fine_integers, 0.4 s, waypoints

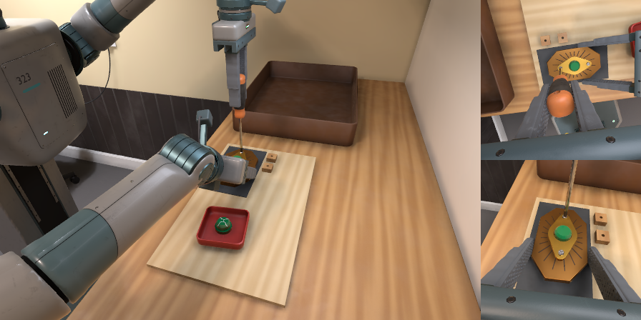R 583 -68 829, 16 76 -63, 98 -20 0, 88. L 593 -2 987, 0 1 -100, -21 -98 -1, 32. Base. Camera 674 -622 1256, -10 81 -58, 99 11 -2
58331,-6770,82902,-18846,-15326,-8991,8759,59253,-204,98663,-31163,3316,-26,3227,0,0,0

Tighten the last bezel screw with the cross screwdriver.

58341,-6763,82817,-18859,-15373,-8945,7736,59498,60,98164,-25355,18594,20,0,-1,0,0
